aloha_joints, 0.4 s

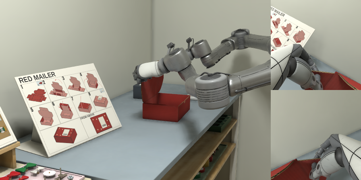R joints 72 71 -81 124 18 -56 157, 704 -170 953, 50 65 -58, 79 -61 0, 0, tips 18 41 122, 21 58 124, 7 47 74, -11 44 66. L joints 59 58 -59 120 23 -61 138, 722 119 956, 44 -70 -57, -85 -53 0, 0, tips 17 -37 122, 20 -54 123, 7 -47 76, -11 -43 68. Torso joints 567. Camera 222 1728 1259, 30 -93 -21, -95 -31 0
[1.037, 1.019, -1.038, 2.087, 0.397, -1.060, 2.408, 0.00, 0.017, -0.037, 0.122, 0.020, -0.054, 0.123, 0.007, -0.047, 0.076, -0.011, -0.043, 0.068, 1.264, 1.239, -1.411, 2.168, 0.316, -0.980, 2.738, 0.00, 0.018, 0.041, 0.122, 0.021, 0.058, 0.124, 0.007, 0.047, 0.074, -0.011, 0.044, 0.066, 0.567]

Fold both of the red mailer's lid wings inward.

[1.066, 0.910, -1.083, 2.206, 0.286, -1.465, 2.610, 0.00, 0.018, -0.048, 0.119, 0.023, -0.044, 0.117, 0.007, -0.047, 0.073, -0.011, -0.044, 0.063, 1.180, 1.082, -1.284, 2.294, 0.295, -1.463, 2.820, 0.00, 0.019, 0.052, 0.118, 0.022, 0.047, 0.118, 0.007, 0.047, 0.070, -0.011, 0.045, 0.061, 0.569]
